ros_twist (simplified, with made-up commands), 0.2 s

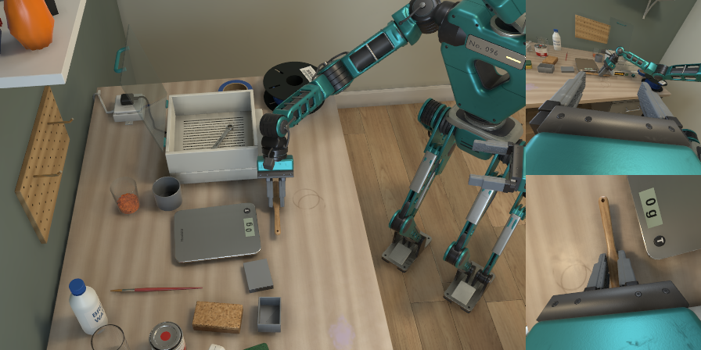R 636 -279 778, 37 34 -87, 67 -75 0, 20. L 409 129 1015, 40 -91 -7, -91 -41 8, 94. Camera 1413 407 2006, -49 -46 -73, -66 75 -3

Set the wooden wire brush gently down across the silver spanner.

right_twist: {linear: {x: 0.001, y: -0.004, z: 0.040}, angular: {x: 0.00, y: 0.00, z: -0.08}}
right_gripper: {position: 0.000}
left_twist: {linear: {x: 0.000, y: 0.000, z: 0.000}, angular: {x: 0.00, y: 0.00, z: 0.00}}
left_gripper: {position: 0.094}
